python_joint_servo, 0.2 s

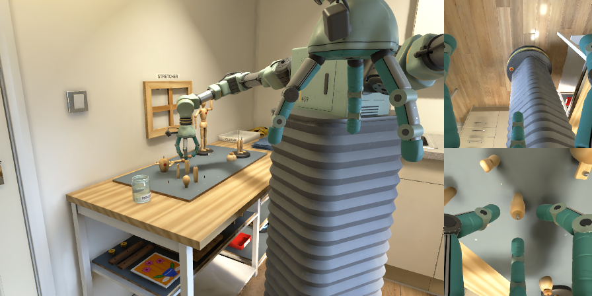R joints 47 81 -67 92 -121 84 -81, 373 -555 108, 0 0 -100, -38 -92 0, 49, tips 0 -33 146, 28 16 146, -28 16 146. L joints 121 67 -105 88 -126 131 -52, 454 473 407, 0 1 -100, 91 -42 -1, 142, tips 0 82 147, 71 -41 147, -71 -41 147. Torso joints 485. Base. Camera 722 735 475, -37 -90 -24, -92 38 0
right.servo_j([0.822, 1.419, -1.173, 1.607, -2.114, 1.461, -1.413])
right.gripper.move(0.049)
right.move_thumb(0.000, -0.033, 0.146)
right.move_index(0.028, 0.016, 0.146)
right.move_middle(-0.028, 0.016, 0.146)
left.servo_j([2.118, 1.167, -1.839, 1.539, -2.205, 2.290, -0.902])
left.gripper.move(0.142)
left.move_thumb(0.000, 0.082, 0.147)
left.move_index(0.071, -0.041, 0.147)
left.move_middle(-0.071, -0.041, 0.147)
torso.move(0.485)
base.move(0.000, 0.000, 0.000)

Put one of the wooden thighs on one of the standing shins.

right.servo_j([0.822, 1.417, -1.173, 1.606, -2.115, 1.461, -1.411])
right.gripper.move(0.048)
right.move_thumb(0.000, -0.031, 0.146)
right.move_index(0.027, 0.015, 0.146)
right.move_middle(-0.027, 0.015, 0.146)
left.servo_j([2.117, 1.166, -1.839, 1.538, -2.205, 2.289, -0.902])
